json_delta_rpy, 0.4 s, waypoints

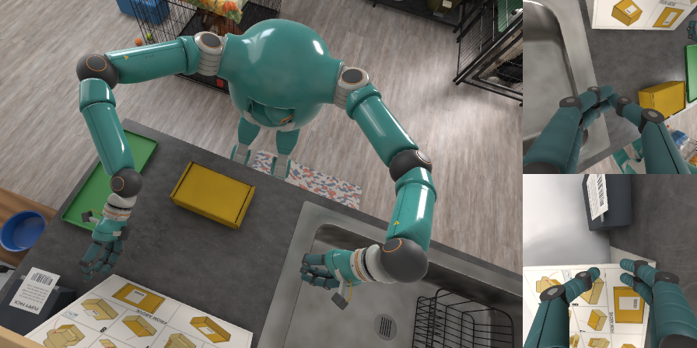R 768 -311 99, 89 -13 -44, -44 7 -90, 28, tips 0 -23 145, 12 22 146, -12 22 147. L 655 190 178, 15 -47 -87, -35 -85 40, 0, tips 0 5 144, 12 -3 146, -12 -3 146. Base. Camera 723 43 829, -40 -2 -92, -23 97 8

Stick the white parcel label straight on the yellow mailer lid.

{"right": {"position": {"x": 0.3, "y": -1.0, "z": -0.5}, "rotation": {"roll": 0.1, "pitch": 0.0, "yaw": 0.0}, "thumb": {"thumb_x": 0.0, "thumb_y": -0.5, "thumb_z": -0.8}, "index": {"index_x": 0.0, "index_y": 0.3, "index_z": 0.1}, "middle": {"middle_x": 0.0, "middle_y": 0.3, "middle_z": 0.1}}, "left": {"position": {"x": 0.3, "y": -0.6, "z": -0.4}, "rotation": {"roll": 0.1, "pitch": 0.0, "yaw": 0.0}, "thumb": {"thumb_x": 0.0, "thumb_y": -1.8, "thumb_z": -0.7}, "index": {"index_x": 0.0, "index_y": 1.5, "index_z": -0.7}, "middle": {"middle_x": 0.0, "middle_y": 1.8, "middle_z": -1.0}}, "base": {"forward": -19.7, "left": -58.5, "turn_left": 1.7}}
